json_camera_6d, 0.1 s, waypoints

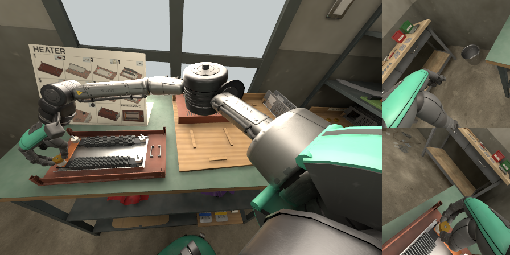R -401 93 408, -9 71 70, -89 26 -38, 15, tips 12 32 123, 24 60 124, 7 63 124, -10 40 58, -21 40 53. L -549 220 110, -9 72 69, 91 33 -23, 96, tips 15 12 123, 21 -106 124, 4 -106 125, -13 -107 122, -28 -104 102. Base. Head -35 37. Camera 449, 9 -71 -70
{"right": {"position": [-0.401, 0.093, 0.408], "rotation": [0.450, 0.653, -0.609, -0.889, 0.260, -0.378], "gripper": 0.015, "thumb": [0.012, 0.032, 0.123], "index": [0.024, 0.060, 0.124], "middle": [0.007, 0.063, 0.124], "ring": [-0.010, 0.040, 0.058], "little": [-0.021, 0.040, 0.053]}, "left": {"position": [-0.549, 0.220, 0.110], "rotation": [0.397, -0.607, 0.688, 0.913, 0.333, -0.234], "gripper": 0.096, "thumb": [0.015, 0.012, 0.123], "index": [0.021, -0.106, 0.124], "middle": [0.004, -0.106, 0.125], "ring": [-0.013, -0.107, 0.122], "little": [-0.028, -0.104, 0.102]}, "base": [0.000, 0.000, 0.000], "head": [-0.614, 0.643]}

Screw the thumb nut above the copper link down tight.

{"right": {"position": [-0.402, 0.093, 0.409], "rotation": [0.359, 0.676, -0.643, -0.929, 0.191, -0.318], "gripper": 0.001, "thumb": [0.019, 0.062, 0.110], "index": [0.021, 0.049, 0.119], "middle": [0.005, 0.048, 0.117], "ring": [-0.010, 0.041, 0.056], "little": [-0.021, 0.041, 0.051]}, "left": {"position": [-0.549, 0.220, 0.109], "rotation": [0.405, -0.609, 0.681, 0.910, 0.337, -0.239], "gripper": 0.096, "thumb": [0.015, 0.012, 0.123], "index": [0.021, -0.106, 0.124], "middle": [0.004, -0.106, 0.125], "ring": [-0.013, -0.107, 0.122], "little": [-0.028, -0.104, 0.102]}, "base": [0.000, 0.000, 0.000], "head": [-0.602, 0.640]}
